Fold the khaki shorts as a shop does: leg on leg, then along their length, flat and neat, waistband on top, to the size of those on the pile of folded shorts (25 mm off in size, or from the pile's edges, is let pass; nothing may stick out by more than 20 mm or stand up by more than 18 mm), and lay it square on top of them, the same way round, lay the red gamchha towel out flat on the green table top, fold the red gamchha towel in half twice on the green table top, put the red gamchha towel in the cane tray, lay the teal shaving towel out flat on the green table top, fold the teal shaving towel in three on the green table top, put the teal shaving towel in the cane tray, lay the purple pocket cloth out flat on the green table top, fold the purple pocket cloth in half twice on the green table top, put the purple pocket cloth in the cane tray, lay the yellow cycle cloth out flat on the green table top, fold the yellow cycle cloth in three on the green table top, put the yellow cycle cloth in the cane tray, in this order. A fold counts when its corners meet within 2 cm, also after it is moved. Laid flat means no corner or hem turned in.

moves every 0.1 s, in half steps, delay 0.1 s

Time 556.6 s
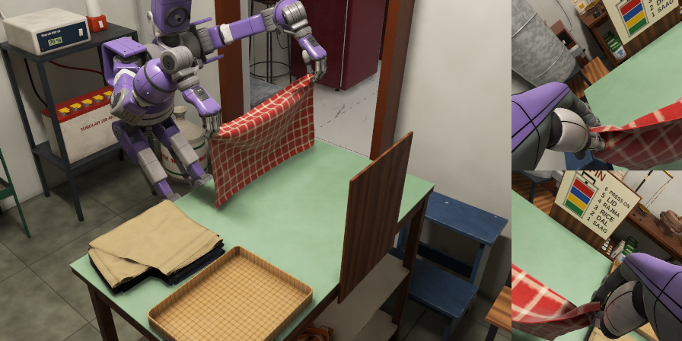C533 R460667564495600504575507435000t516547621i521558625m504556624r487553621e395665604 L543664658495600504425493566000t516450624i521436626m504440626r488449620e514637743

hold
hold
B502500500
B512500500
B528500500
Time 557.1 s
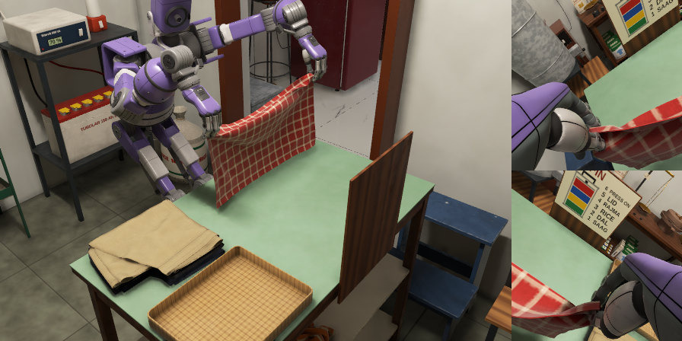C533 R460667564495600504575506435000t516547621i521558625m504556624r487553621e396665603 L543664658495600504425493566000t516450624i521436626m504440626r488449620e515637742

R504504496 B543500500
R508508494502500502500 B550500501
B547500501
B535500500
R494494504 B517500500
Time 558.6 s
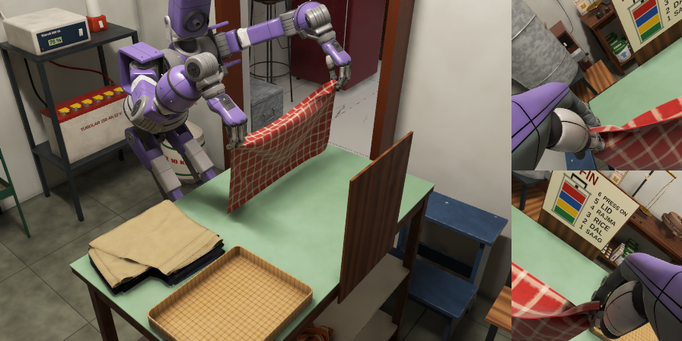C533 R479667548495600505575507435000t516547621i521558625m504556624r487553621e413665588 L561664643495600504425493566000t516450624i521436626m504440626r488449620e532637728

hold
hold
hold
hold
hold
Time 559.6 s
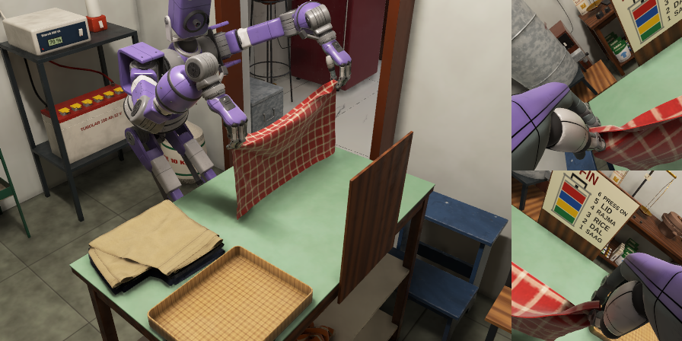C533 R479667548495600505575507435000t516547621i521558625m504556624r487553621e413665588 L561664643495600504425493566000t516450624i521436626m504440626r488449620e532637728

R498506500 L498508500
R496514502498500498500 L496518502498500498500
R492520504496500496500 L492526506498500496500
R488524509496500496500 L488528509496500496500
R483524513496500496500 L485528513496500496500
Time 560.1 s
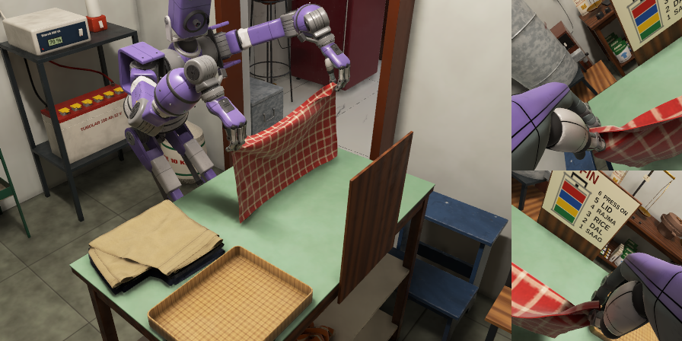C533 R478670549496600503575504435000t516547621i521558625m504556624r487553621e409669588 L560668643497600503425495566000t516450624i521436626m504440626r488449620e533640731

R481520517498500496500 L481524517498500496500
R477518519498500496500 L477518521498500496500
R473518524498500496500 L473516524498500496500
R471516524498500496500 L471514524496500496500
R471516524498500496500 L471516524496500496500
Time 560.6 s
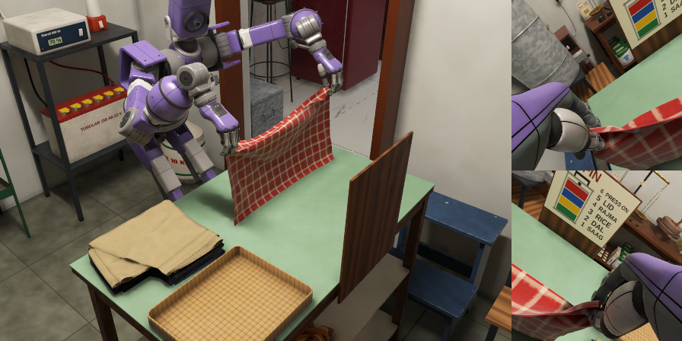C533 R472676554500600500575500434000t516547621i521558625m504556624r487553621e399677588 L555674648500600500425500566000t516450624i521436626m504440626r488449620e534643739

R473514524496500496500 L473514524496500496500
R473514524496500496500 L473514524496500496500e498502530
R473516522498500496500 L475516522498500496500
R475520520498500496500 L475518522498500496500
R477524517498500496500 L477524519498500498500
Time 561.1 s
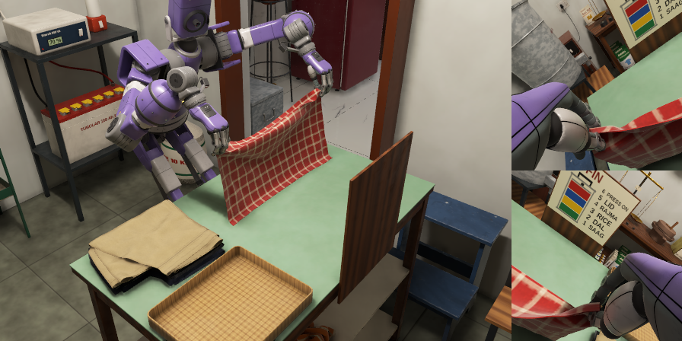C533 R465680560504600496575495434000t516547621i521558625m504556624r487553621e388681589 L548678654504600496425506566000t516450624i521436626m504440626r488449620e534644747

R479524517 L479526517498500498500
R481526517500500498500 L481526517498500498500
R481528517498500498500 L481528517
R481530515498500498500 L481530515500500498500
R481530515498500498500 L481530515498500498500
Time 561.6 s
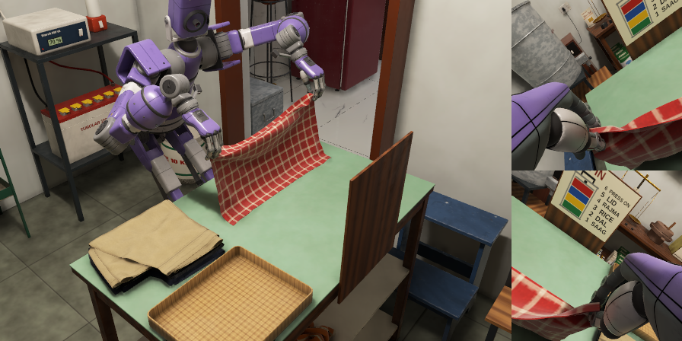C533 R460686564506600494575491435000t516547621i521558625m504556624r487553621e378685592 L543685659506600494425508565000t516450624i521436626m504440626r488449620e534648753

R481530515 L483528515498500498500
R481530515500500498500 L483530517498500498500
R483530515 L481530515
R483530515 L481530515502500500500e499506512
R483528515502500502500 L483530515502500502500e499506512
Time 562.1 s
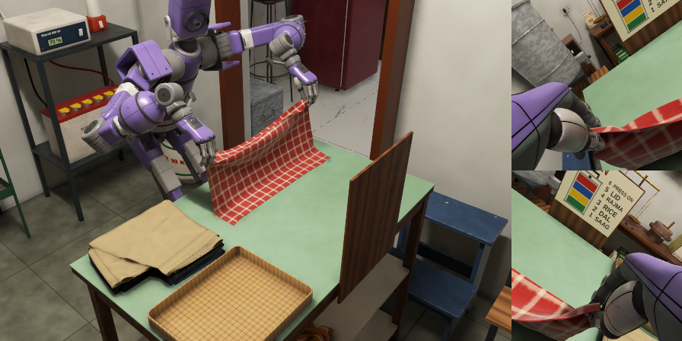C533 R456694568508599493575490435000t516547621i521558625m504556624r487553621e368686595 L538692663508599493425511565000t516450624i521436626m504440626r488449620e534651756

R483528515 L485528515502500502500e499508510
R483530515502500502500e467490510 L483530515e499510510
R483530515 L483530515502500502500
R483528513500500502500 L485526515
R483530513502500502500 L485530515502500502500
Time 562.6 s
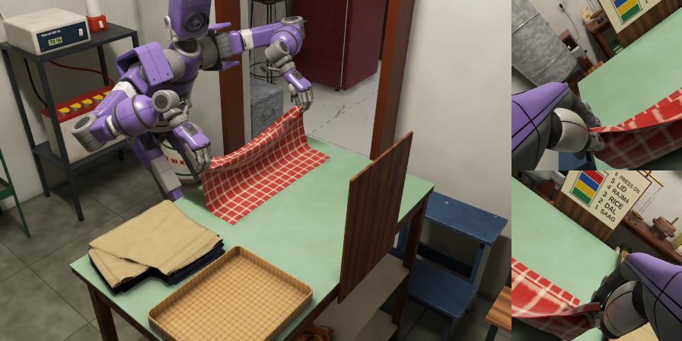C533 R451702572507600494575491435000t516547621i521558625m504556624r487553621e359684598 L534700667506600494425509566000t516450624i521436626m504440626r488449620e533654759

R487524511502500502500 L487526511
R490518509 L490518507
L496510504
L498504502500500502500
R500500500
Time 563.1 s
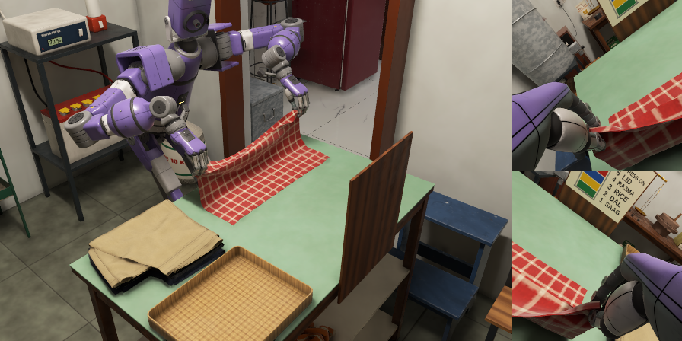C533 R449706574506600495575493434000t516547621i521558625m504556624r487553621e356683600 L531705669506600495425508566000t516450624i521436626m504440626r488449620e533656760

hold
hold
hold
L500498500
R498500500
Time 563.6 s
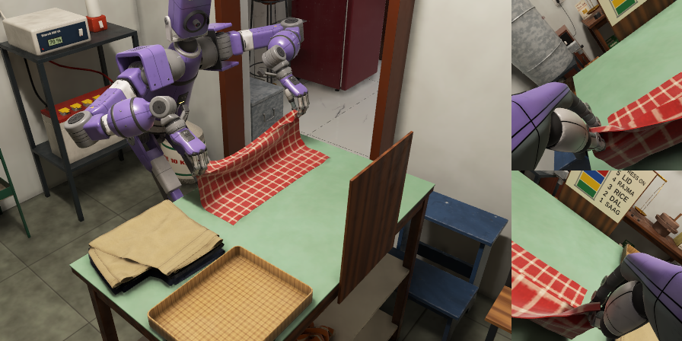C533 R449706574506600495575493434000t516547621i521558625m504556624r487553621e356683600 L531705669505600495425507566000t516450624i521436626m504440626r488449620e533656760

hold
hold
hold
hold
R500500500
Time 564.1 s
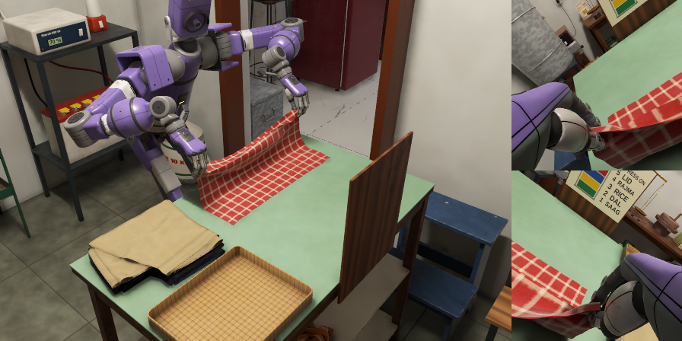C533 R448706574506600495575493434000t516547621i521558625m504556624r487553621e355682600 L531705669505600495425507566000t516450624i521436626m504440626r488449620e533656760

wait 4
R500502500504500504500 L500502500502500504500
R498506500510500505500 L502506500505500510500
R498512498517500509500 L504510500505500518500
R498516498519500511500 L504514500507500522500
R500516496521498511500 L504516500507502524500
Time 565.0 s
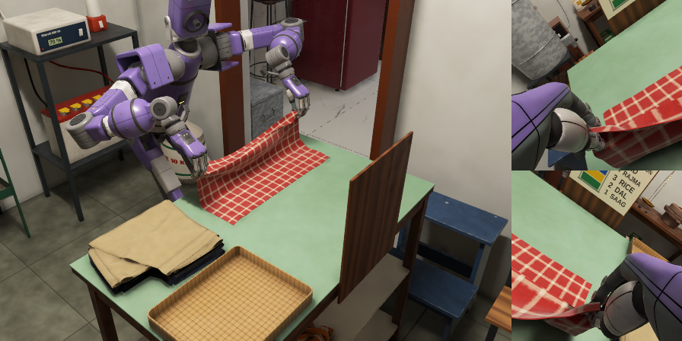C533 R448709574500600505575503434000t516547621i521558625m504556624r487553621e359684599 L531707669494600499425496566000t516450624i521436626m504440626r488449620e533656760

R502516496523498511500 L504516500507502524500
R504516494523498513500 L508516498507502524500
R506516492523498513500 L510516495507502524500
R509516489523498511500 L512516491508502526500e505498486
R511516487523498511500 L513516491508504526500
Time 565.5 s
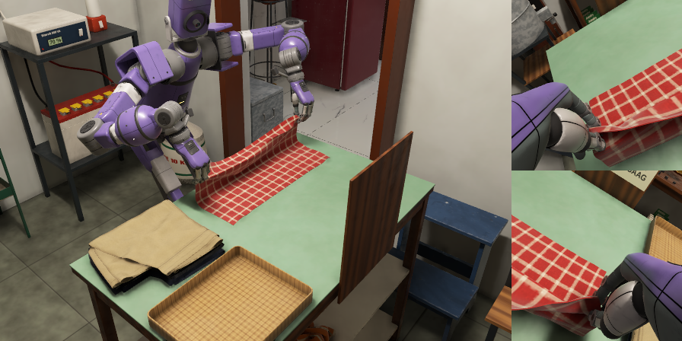C533 R449713574490596526575524439000t515547621i521558625m504556624r487553621e369688596 L532711668473596506429476566000t516450624i521436626m504440626r488449620e534657758

R513516487521496511500 L515516489507504524500
R515518487521496513500 L517520489507504524500
R517518485521496513500 L517520487507504524500
R517520483521496511500t501508497i499490496m500497499 L519518485507504522500
R515516485517496509500t501507498i499491497 L515516487507504518500
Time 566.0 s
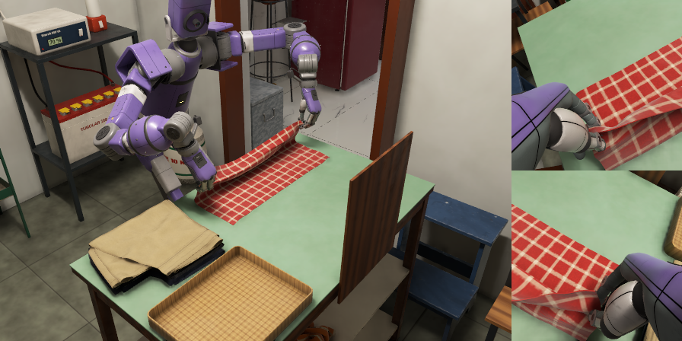C533 R452717570480588543574543448000t515547621i521558625m504556624r487553621e382691593 L536715665454587514439457566000t516450624i521436626m504440626r488449620e536659750

R511512489512496507500 L511512489505502514500
Rm501498499 L506506496
Rm501497499 L502502498500500502500
Rr500499500
Rt501507497
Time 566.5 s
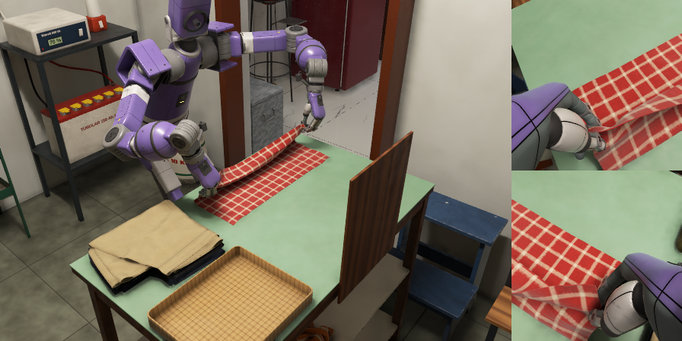C533 R453718569476584548573548452000t515548622i521558626m504556624r487553621e387691592 L537716664448584517442452566000t516450624i521436626m504440626r488449620e536660747

hold
R500500500502500500500
R500500500
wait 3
R500500498 L504500502
R500500496 L506500502
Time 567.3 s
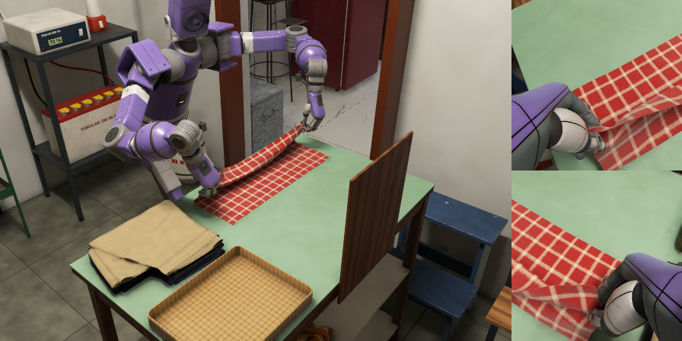C533 R453718569476584549573549452000t515548621i521558626m504556624r487552621e387691592 L537716664449584517442452566000t516450624i521436626m504440626r488449620e536660747

R500500494 L506500504
R498500494 L504500502
hold
hold
hold
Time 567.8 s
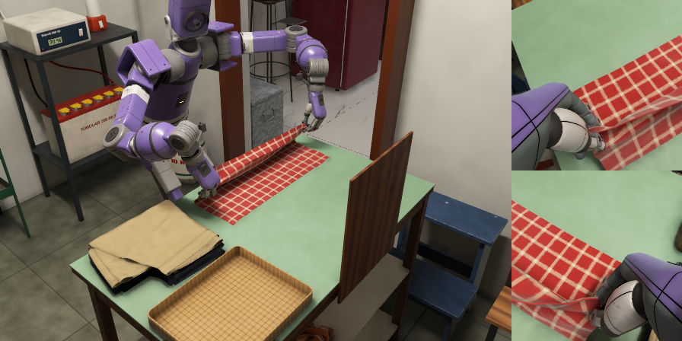C533 R453718568476584549573549452000t515548621i521558626m504556624r487552621e387691592 L538716664449584517442452566000t516450624i521436626m504440626r488449620e536660747

hold
hold
hold
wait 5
R504504496502498504500 L504504500504502504500
R506508492506498508500 L508508498506504508500
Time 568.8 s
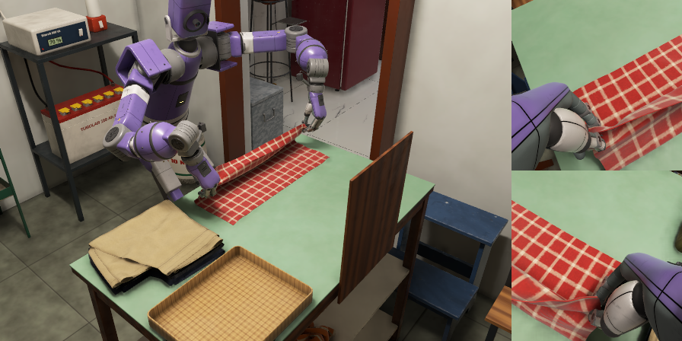C533 R453718568476584549573549452000t515548621i521558626m504556624r487552621e388691592 L538716664448584517442452566000t516450624i521436626m504440626r488449620e536660746

R507510490509498510500 L512510495509504510500
R506510492506498508500e522490495 L510510495508502508500
R502506496502498506500e512492495 L506506498504502506500
Re504494496
R498500498500500500500 L500498502500500500500
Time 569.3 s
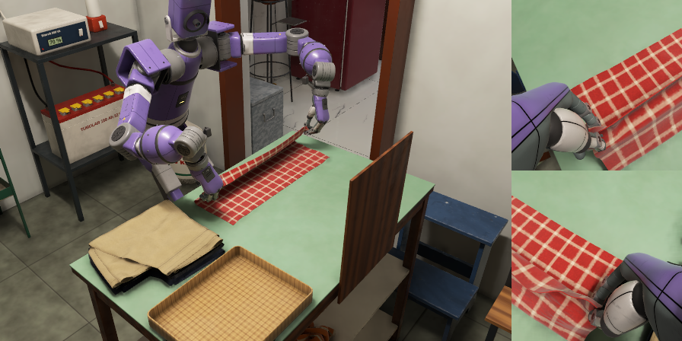C533 R454720567470580552571556456000t515548621i521558626m504556624r487552621e393689591 L540718664443579523448444565000t516450624i521436626m504440626r488449620e537661742

R500498498
L502500500
hold
hold
hold
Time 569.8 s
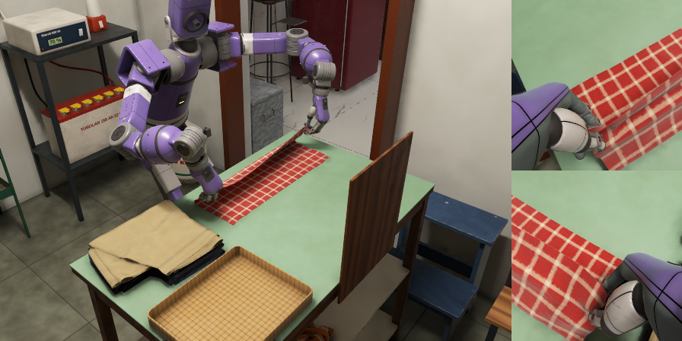C533 R454720566470580552571555456000t515548621i521558626m504556624r487552621e393689591 L540718664444580523447444564000t516450624i521436626m504440626r488449620e537661742

hold
hold
R504504496498500500500 L504506496500500498500
R508508494496500500500 L508512492500500496500e501498488
R511514489494500498500 L513520485500498494500e501498484
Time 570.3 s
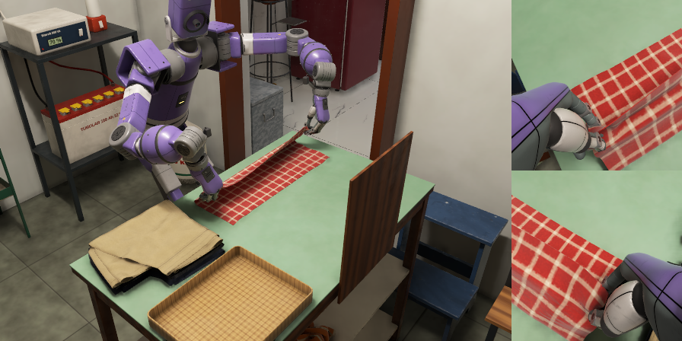C533 R455721566470580552571555456000t515548621i521558626m504556624r487552621e393689591 L541719663444580523447445564000t516450624i521436626m504440626r488449620e537661741

R513520485492502498500 L519524481500498492500
R515524485492502496500 L521528481499498490500
R517526485490502497500 L521528481497498488500
R519528485488502495500 L519528481495498486500
R519528485486502495500 L517528483497498484500
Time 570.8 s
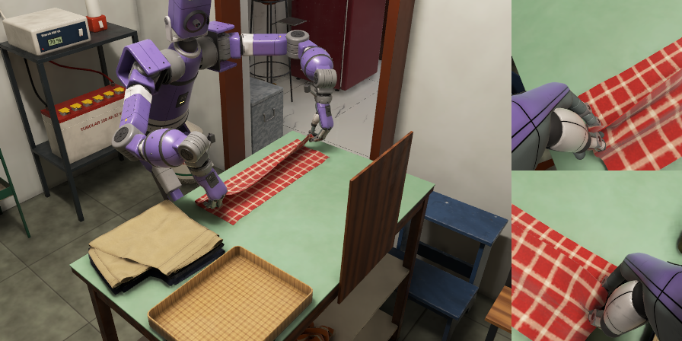C533 R459726562473585546571550451000t515548621i521558626m504556624r487552621e395691592 L546726658451585521442450564000t516450624i521436626m504440626r488449620e537663736

R515526487484502495500 L515526487497498484500
R513524489484502493500 L513524487495498484500
R512520491484502493500 L511520489495496484500
R510516493486502493500 L509516489497498484500
R506512496488502495500 L508512492497498486500
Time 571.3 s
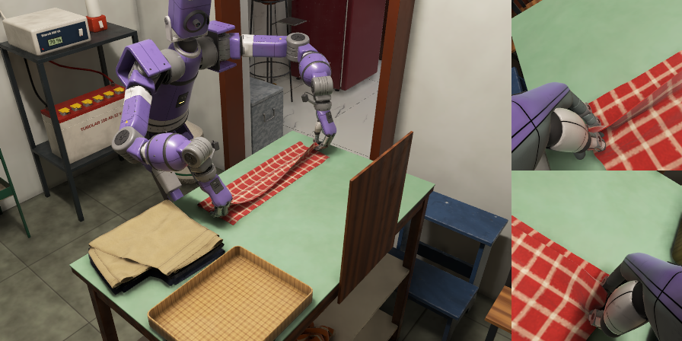C533 R463733559478591534573539444000t515548622i521558626m504556624r487552621e393694593 L550732655462591516434461564000t516450624i521436626m504440626r488449620e537665735

R504508498492502496500 L504508496497498490500
L502504500
hold
R500500500498500500500
hold
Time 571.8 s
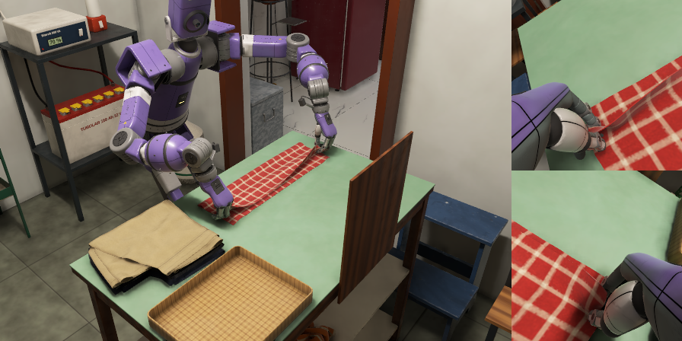C533 R464734558481593530573534441000t515548622i521558626m504556624r487552621e391695594 L551734654468593515431466564000t516450624i522435626m504441626r488449620e537665735

R500500500500500500500
hold
hold
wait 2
R500500500498500498500 L500500500500500498500t503469483
R500500500496500498500t501501499i500495498m500501500r500504501 L500500500498500496500t502481490i499517494m500507496r500496501
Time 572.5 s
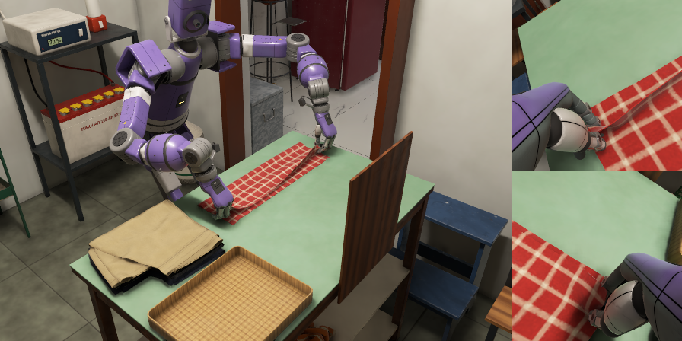C533 R464734558481594530573534441000t515548622i521558626m504556624r487552621e391695594 L551734654468593515431466564000t516450624i522435626m504441626r488449620e537665735

R498500500494500498500t500488502i500503500m500507501r500509500 L500498500498500494500t500505499i499506498m500498499r500490502
R500498500494502496500t500480503i500509500m500511501r500513500 L500498498498500492500t499518500i499498499m500493499r500489501
R500498500494502496500t500479503i500510500r500509499 L500498498498500492500t498524501i499496500m500492500r500490501
R500500500494500496500t500487501i500507500r500508500 L498498498498500492500t498523500m500493500r500491501
R502500500494500496500t500495500 L500500500498500494500t499511500m500497500
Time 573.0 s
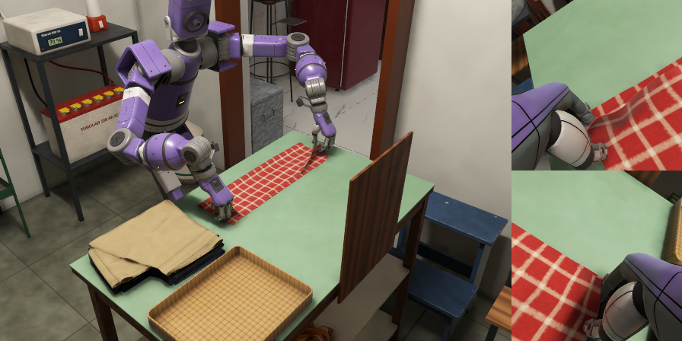C533 R464734558483595525573529439023t515528625i521566625m504566625r487564621e388696594 L551733653473595513429471565019t515468624i521434625m504434625r488437621e537664737

R502500500496500496500 L500500500498498494500t500503500r500496500
R500500500
R500500500498500500500
Lt500499500
hold
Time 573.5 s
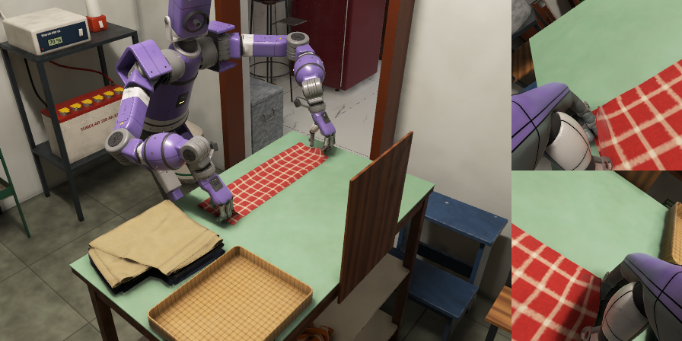C533 R464734558485596522574525438026t515526624i521567625m504567625r487568621e387696594 L551733653476596511428475565027t515475624i521432625m504432625r488432621e537664737

R498500500 L502500502
R492500492498500498500 L508500508500500498500e500492504
R485498483494500496500 L515498517498500494500
R478496473492500494500 L522496525497500490500
R478494473490500495500 L522496529495500486500
